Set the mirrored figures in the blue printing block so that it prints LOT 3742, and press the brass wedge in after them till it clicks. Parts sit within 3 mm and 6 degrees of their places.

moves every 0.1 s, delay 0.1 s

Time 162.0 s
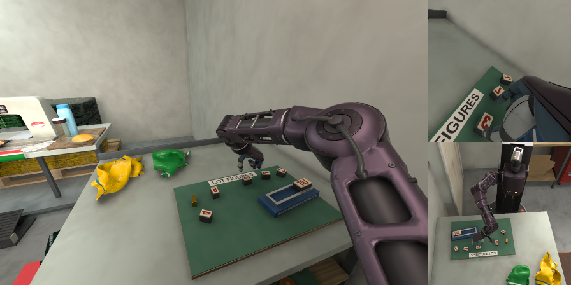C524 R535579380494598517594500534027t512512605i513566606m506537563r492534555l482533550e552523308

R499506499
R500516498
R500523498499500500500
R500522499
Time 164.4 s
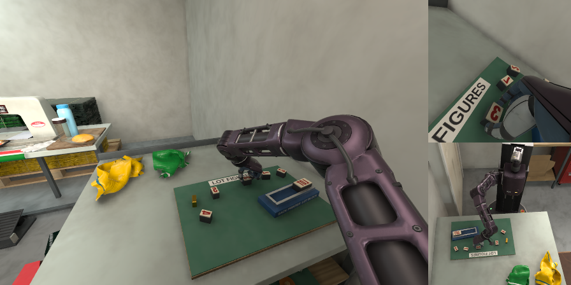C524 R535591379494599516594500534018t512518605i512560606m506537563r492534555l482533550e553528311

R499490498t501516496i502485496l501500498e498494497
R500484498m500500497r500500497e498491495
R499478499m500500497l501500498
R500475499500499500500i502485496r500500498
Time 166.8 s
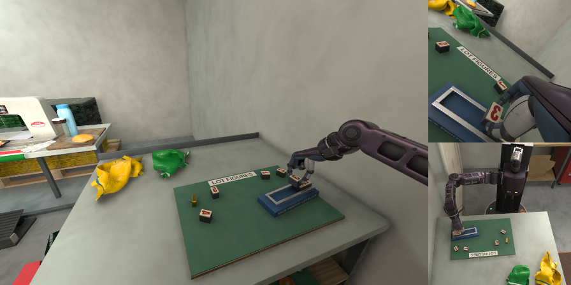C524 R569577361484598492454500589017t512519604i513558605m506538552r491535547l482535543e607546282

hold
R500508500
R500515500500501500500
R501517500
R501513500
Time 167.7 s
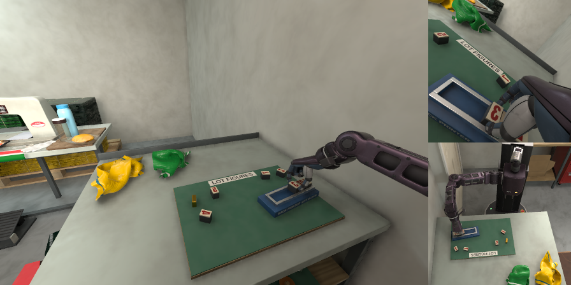C524 R570584361484598492455500589016t512519604i513558605m506538552r491535547l482535543e607548282

hold
hold
hold
R499500499t501511498i501489498r500501500
Rt500504499i500496499
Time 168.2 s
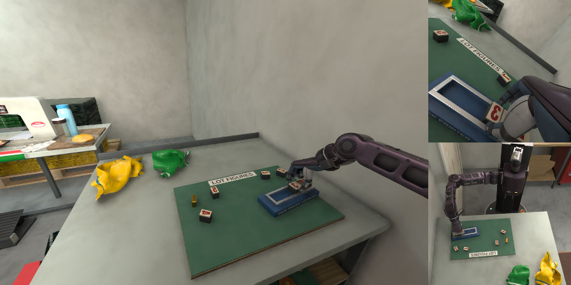C524 R570585361484598492455500589016t512519604i513558605m506538552r491535547l482535543e608549281

Rt500499500i500501500r500499500
Rt500497500i500503500r500499500
R499498499t500495500i500504500e500496498
R499496499t500494500i500507500m500499504r500499503l500500502
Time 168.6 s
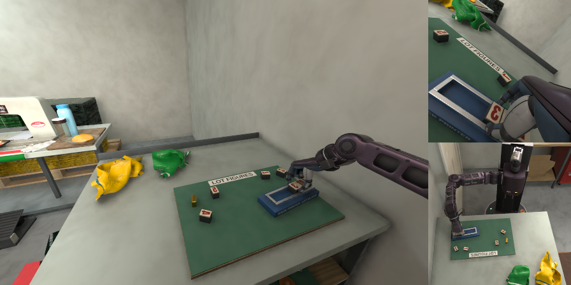C524 R570585361484598492455500589019t512518604i512560605m506538552r491535547l482535543e608549281

R499487499t500496500i500505500m500499505l500499503
R499480500500499499500m500500505r500500506l501498505
R496477504502494496500m500500505r500500504l500499502
R492481509504488493500m500500505r500500503l500500501
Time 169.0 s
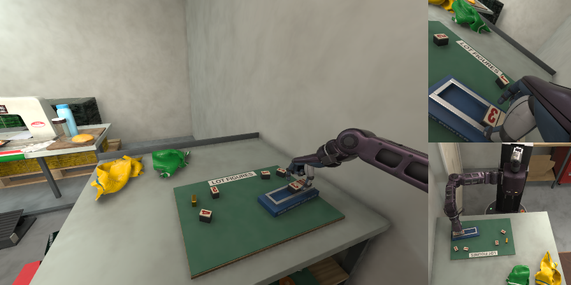C524 R570581361484598492455500589027t512512604i512567605m506537557r492534551l482534546e607546281

R488489514507481490500r500500502l500500501
R486497518509477488500
R485503519511474488500
R485506519512473489500r500500501l500500501
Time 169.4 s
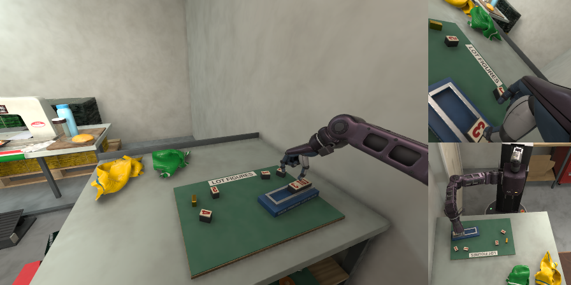C524 R567576366496600497439500579027t512512604i512567605m506537562r492534554l482533547e601543288

R486508518513473490500l500500501
R486508518514474491500l500500501e486503516
R486506518515474492500l500500501e487504513
R487503518516473494500e487506514
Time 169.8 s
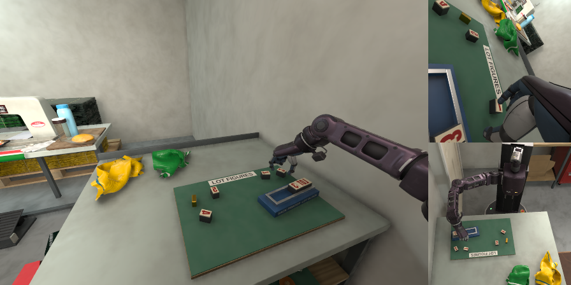C524 R561579375509598517412500548027t512512604i512567605m506537562r492534555l482533549e595544295

R488501518517473495500l501500501
R488500518516474497500
R489500515514478498500
R492500511511483499500
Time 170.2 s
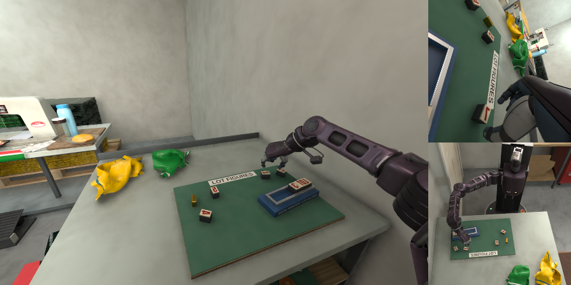C524 R556580383505591541401500513027t512512604i512567605m506537562r492534555l482533550e590547301

R496500506507490500500
R498499501503496500500
R499499499
hold
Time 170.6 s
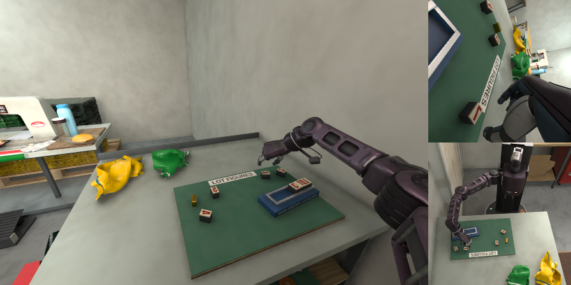C524 R554580387498587550400500497027t512512604i512567605m506537562r492534556l482533550e587549304

hold
R500509499
R500518499
R500522499
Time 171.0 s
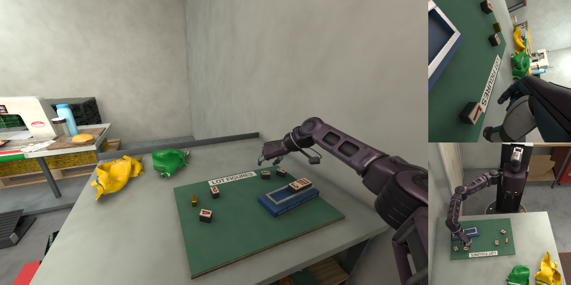C524 R554581387499586550400500497027t512512604i512567605m506537562r492534556l482533550e587550304

R499519500
R499514499
R499510499
hold
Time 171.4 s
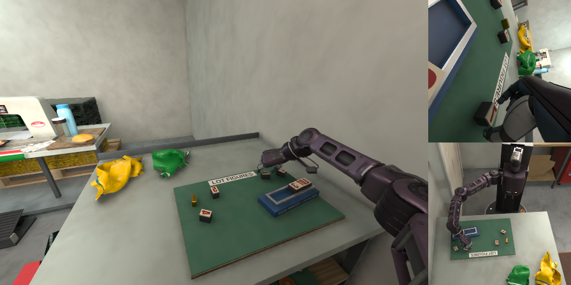C524 R554588387499587550400500497027t512512604i512567605m506537562r492534556l482533550e588554303

hold
hold
R499500498t500505500i500495500
hold
R500501499t500505500i500494500
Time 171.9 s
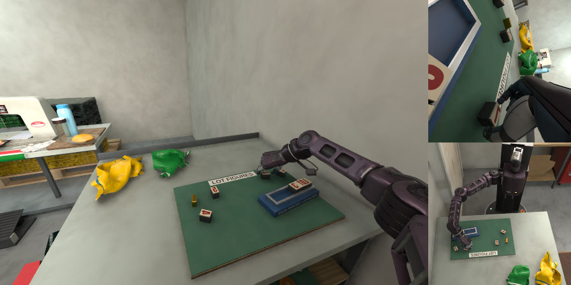C524 R554590387499586550400500497026t512513604i512566605m506537562r492534556l482533550e588554303

Rt500504500i500494500
Rt500503500i500494500
R499498499t500499500i500498500
R499497499t501505499i501494498r500500499
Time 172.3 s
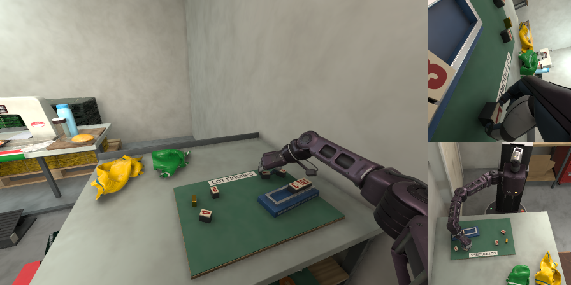C524 R555591387499586550400500497018t512517604i512560606m506537562r492534556l482533550e588555303

R499495499t501511498i502489497m500499498r500500498l500500498
R499490499t501516496i502486496m500500497r500500497e499491499
R499484499e498489500
R499477499m500500497r500500498l501500498
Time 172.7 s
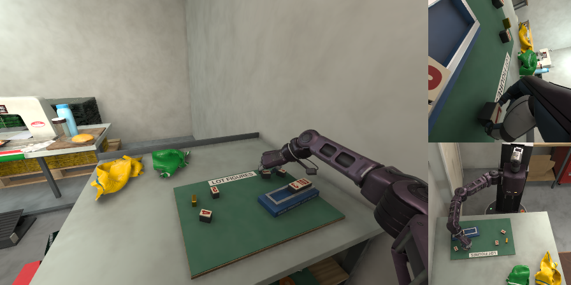C524 R554589387499587550400500497017t513518604i513558605m506537560r492534554l482533548e588553303

R500475498500501500500i502486496r500500498
R501475494500506499500t501514497m500500497r500500498l500500498
R502477488500512499500
R503485482500519500500m500500497r500500498l500500498
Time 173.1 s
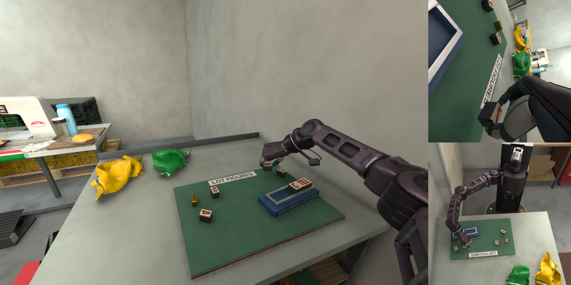C524 R555580386500587550400500500016t512519604i513558605m506537557r492534551l483533546e588549302

R504493477500523500500
R505499475500526500500
R504499475500526501500m500501498r500501498l500501499
R504500475500526501500e516491478
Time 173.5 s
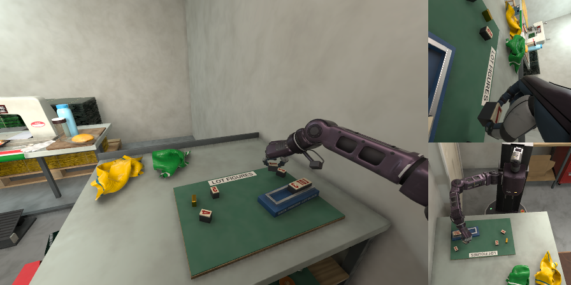C524 R557577379516586548405501530016t512519604i513558605m506537554r492533549l482533545e598545293

R504500476499526500500
R505499476499527500500
R505499477500527500500
R506499477500527500500t502515497r500501499l500501499
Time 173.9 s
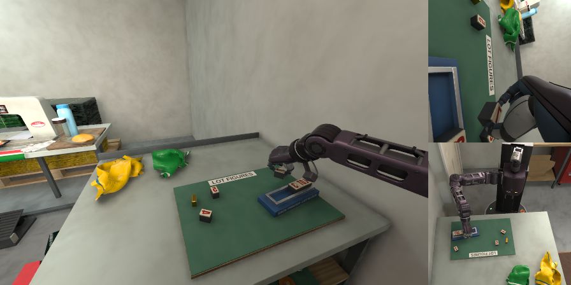C524 R560577369531587539421501562017t512519604i513558605m506538553r492534548l482534544e603542285

R505499478500527500500
R504499481500523501500
R503499485500517500500
R502499492500510500500
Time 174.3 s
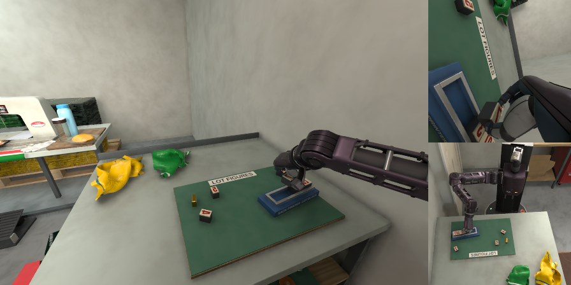C524 R562577360543587526447500585017t513519604i513558605m506538553r492535547l482535543e605541283

hold
hold
hold
hold
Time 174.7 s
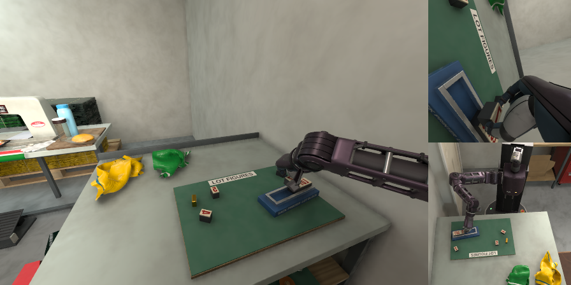C524 R563576358545587522455500589017t513519604i513558605m506538553r492535547l482535543e605541283

hold
R498500499
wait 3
R499508500
R499515500500499500500
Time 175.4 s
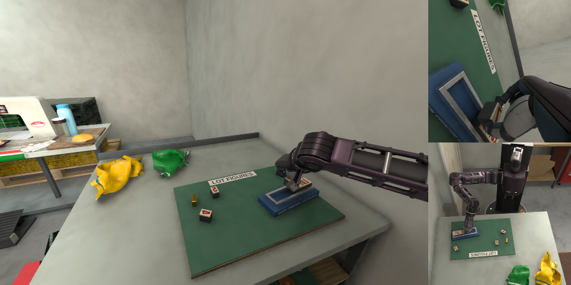C524 R563577358545587522455500589017t513519604i513558605m506538553r492535547l482535543e604541283

R500517500
R501513500
R502510500
R502507500e501501499
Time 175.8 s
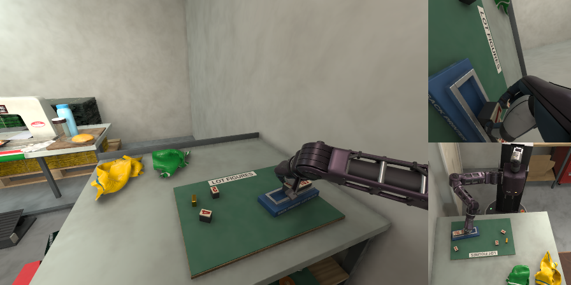C524 R563582358544587523454500589017t513519604i513558605m506538553r492535547l482535543e605543283

R501505500e500498499
R499503500e500499500
hold
hold
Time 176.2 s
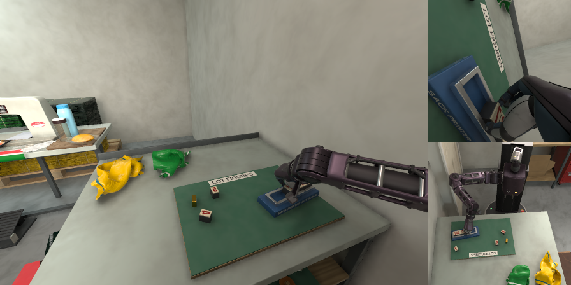C524 R564585359544587523454500589017t513519604i513558605m506538553r492535547l482535543e605543283

hold
Rt500511498i501490498r499501500
R500500499t500504499i500496499r500501500
Rt500499500i500501500r500499500
R499499499t500497500i500503500r500499500
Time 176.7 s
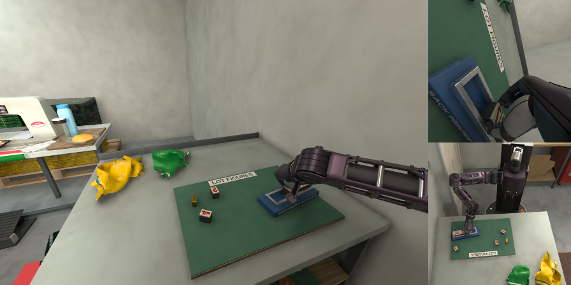C524 R564586359544587523454500589017t513519604i513558605m506538553r492536547l482535543e605544283

Rt500495500i500504500
R499496500
R499488500m500499503r500500502l500499502
R498480499500501500500t500499500i500502500m500499506r500499503l501498503
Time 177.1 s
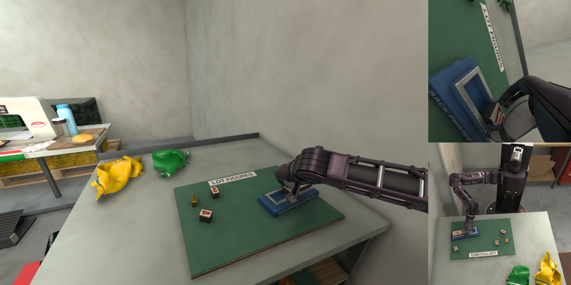C524 R564585358544587523454500589024t513514604i513563605m506538553r492535547l482535543e605543283

R489478497499503502500m500498506r500499506l500498505
R479480494498507504500m499500505
R467488491497511506500m499500504
R458496488497514508500r500500502l501500501e477477517
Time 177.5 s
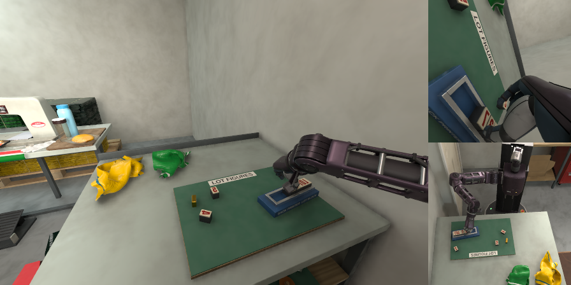C524 R560578357543588520458500591025t513513604i513565605m506536559r492534553l482533548e603540285

R454503486497515510500m500500502r500500502l501500501e470469516
R454505486497515510500l501500501e467467515
R455506486497515510500l500500501e465470514
R454507486498516511500l500500501e463475514
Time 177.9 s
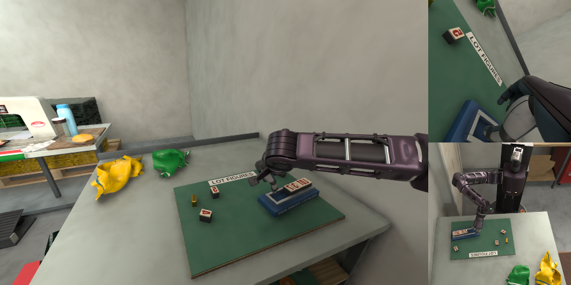C524 R543578352534594508477500597025t513513604i513565605m505536562r492534555l482533549e592528292

R454505486499516511500e461475511
R455501486500515511500e461478509
R455499486500515511500e459476506
R454499485500516511500e459481506
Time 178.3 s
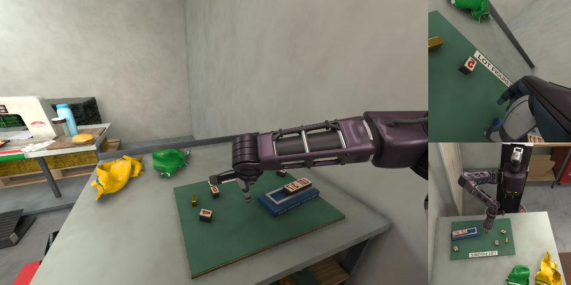C524 R525580347521598500498500600025t513513604i513565605m505536562r492534555l482533550e576518296

R454499485501516511500e457482503
R456500486502515511500e458484500
R462499488502513509500e465488499
R472499490501510507500e475494501
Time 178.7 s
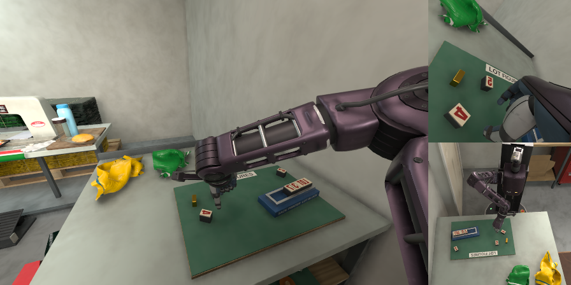C524 R506580341506600499520500598025t513513604i513565605m505536562r492534555l482533550e559510298

R484500494
hold
R499500499
hold
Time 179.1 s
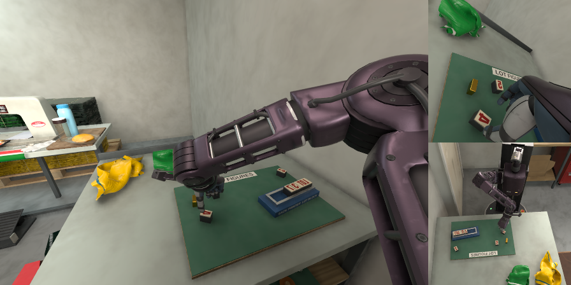C524 R499580339500600499528500596025t513513604i513565605m505536562r492534555l482533550e552509298

hold
R499509500t500502500i500498500
R499518500t500507499i500493499m500500499r500500499l500500499
R499523499501500500500t500502500i500498500m501500500r499500500l500500501
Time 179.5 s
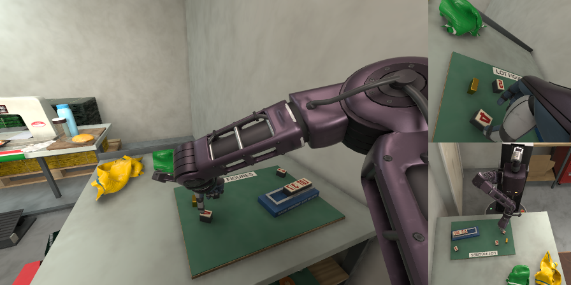C524 R499582339500600499528501596023t513514604i513564605m505536562r492534555l482533550e552510299

R499520499t500507499i501493499m500500499r500500499l500500499
R499515499t500501500i500499500m500500501r500500501l500500501
R499510499t500507499i500493499m500500499r500500499l500500499
R499505499t500497501i500503501m500500501r500500501l500500501
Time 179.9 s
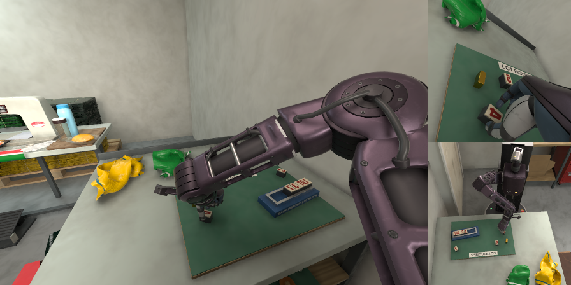C524 R498589339500600500528500596015t513519604i513558604m505536562r492534555l482533550e550513302

Rt500497501i500504501
hold
hold
R500500499t500506500i500495500
hold
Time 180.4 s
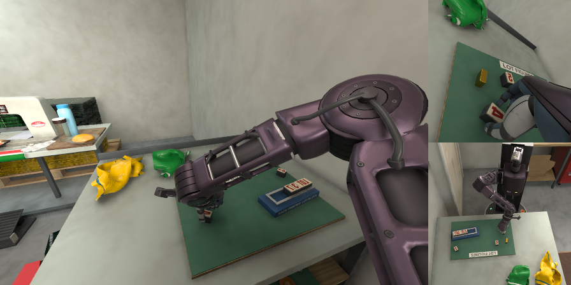C524 R498590339500600500528500596019t513517605i513561605m505536562r492534556l482533550e550514302

R500501499i500495500
Rt500504500i500495500
Rt500504500i500495500
R499499499t500501500i500498500
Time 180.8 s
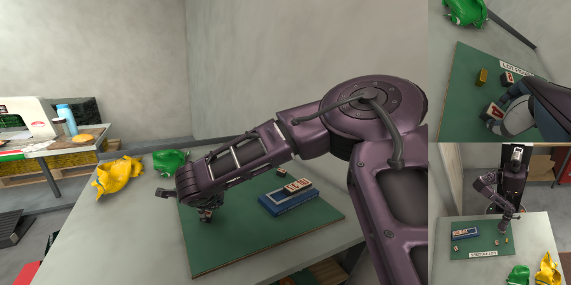C524 R499591339500600500528500596010t513524605i513556606m505536562r492534556l482533550e550514302

R499498499t500506498i501493498m500500499r500500499l501500499
R499496499500499500500t501511496i502487495m500500497r500500497l501500498
R499494500500493500500t501515495i502485495
R499492499500484500500m500500497l501500498
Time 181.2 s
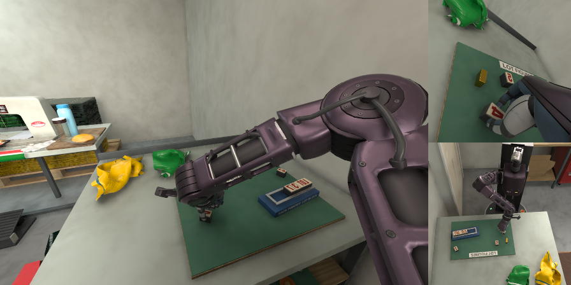C524 R499590339500600500527500596009t513524604i513554605m505536561r492534554l482533549e550514302

R499494499500474500500t501516496m500500497r500500498l501500498
R500497499500467500500r500500498e535513501
R500500500500463500500m500500497r500500498l500500498
R500500500500463500500
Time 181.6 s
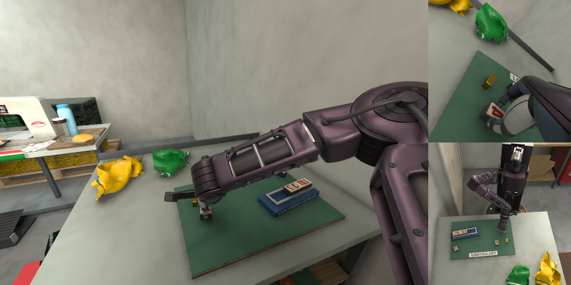C524 R499588339500600500496500600008t513525604i513554605m505536558r492533552l483533547e560515302

R499500499500463500500t502514495i502485495m500500497r500500498l500500498
R499499499500463500500
R499499499500463500500m500501498r500500498l500501498
R499499499500463500500
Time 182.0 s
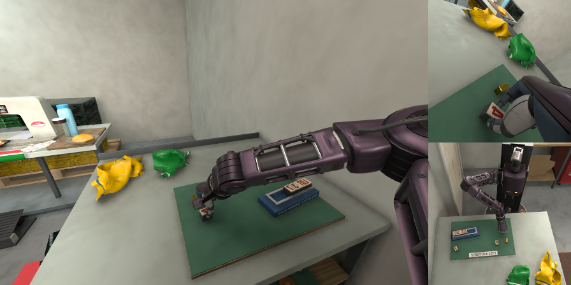C524 R498588339500600500442501582008t513525604i513554605m506537554r492533550l482533545e572522301

R499499500500463500500
R500500500501464500500r500501499l500501499
R500502500501469500500
R500505499500475500500
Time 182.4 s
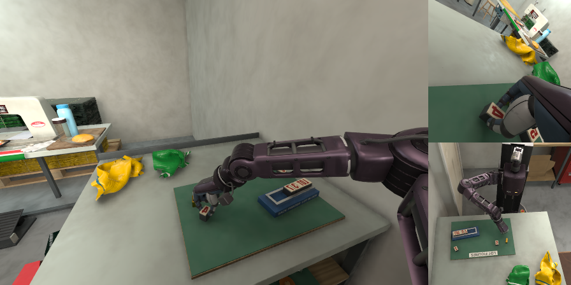C524 R498588339500600500411500545008t513525604i513554605m506537553r492534548l482534543e579530302

R499505499500486500500
R499505499t501514495r499501499
hold
hold
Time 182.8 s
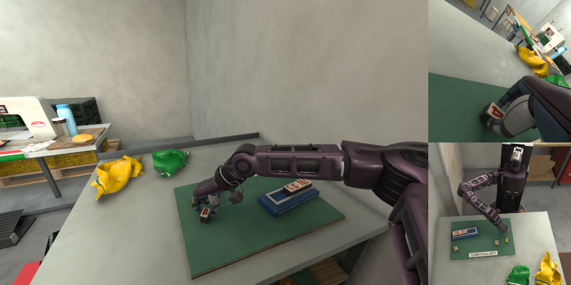C524 R498590339500600500404500529008t513525604i513554605m506537553r492535547l482535543e580536305

hold
R500500499t500511497i502489497r500501500
R500501499t500504499i501496499
R499500499500499500500t500499500i500501500r500499500
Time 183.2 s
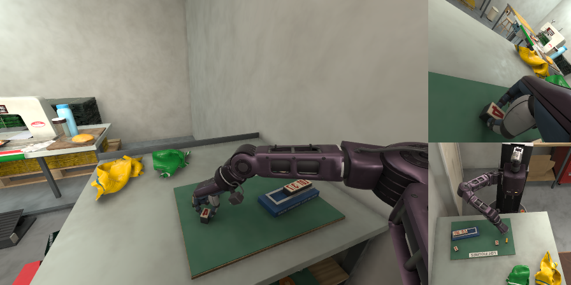C524 R499590339500600500404500529009t513525604i513554605m506537553r491535547l482535543e580536305

R499499499t500497500i499503500r500499500
R499498499t501495500i500505500e499496499
R499496499t500488500i500512499m500499504r500500503l500500502
R499488499t500491501i500509500m500500505r500499503l500499503
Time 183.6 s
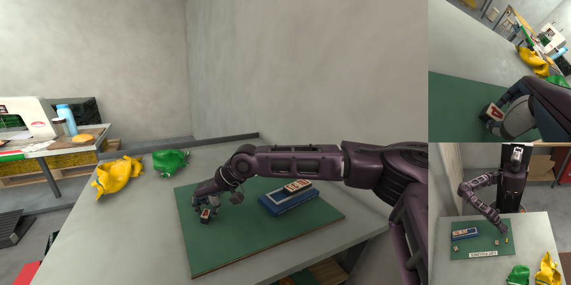C524 R498590339500600500404500528015t513520604i513559605m506537553r491534547l482535543e580536305

R499480499500502500500m500500505r500499506l500498505
R500475499500508500500t500498500m500500505
R499476499500517500500l500500502
R499484499500526500500m500500503r500500502l501500501
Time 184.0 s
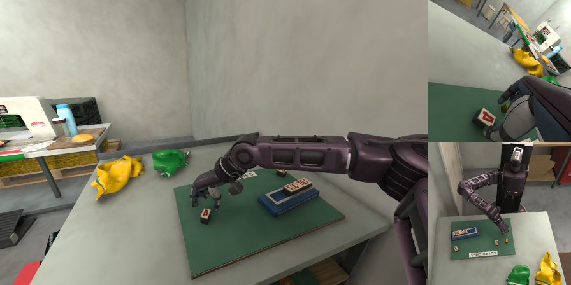C524 R498583339500600500406500535027t513512605i512567605m506537560r492533553l482533548e580533303

R499493499500533500500l501500501e490466486
R499499499500537500500e486471489
R499499499500538500500l500500501e484479494
R499499499500538500500l500500501
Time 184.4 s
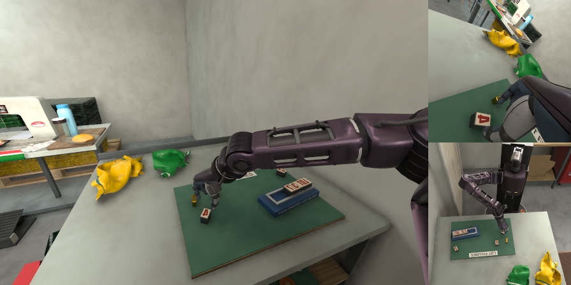C524 R499580339500600500431500572027t513512604i512567605m506537562r492533555l482533549e577521299

R499499500500538500500
R499500499500538500500
R498500499500538500500
R499500499500538500500e465484500
